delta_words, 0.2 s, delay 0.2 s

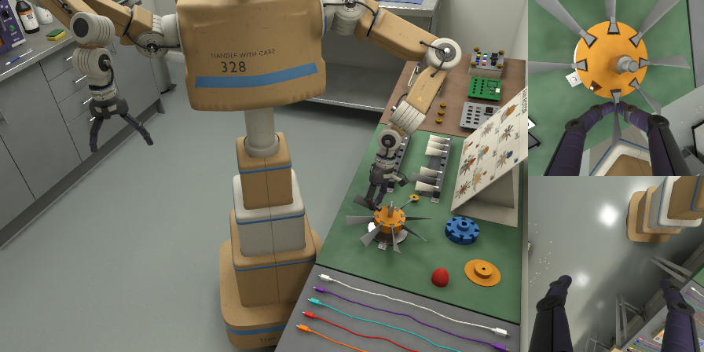R -429 642 952, 0 100 0, 99 0 11, 126, tips 0 -74 146, 0 74 147. L 268 957 991, -17 97 -16, -71 -23 -67, 0, tips 0 7 145, 0 -8 145. Base. Camera 1809, -5 63 77, 100 8 0

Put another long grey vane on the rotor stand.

R right 0 L down 9 tipaway 0t500478487i500533479 B500500500
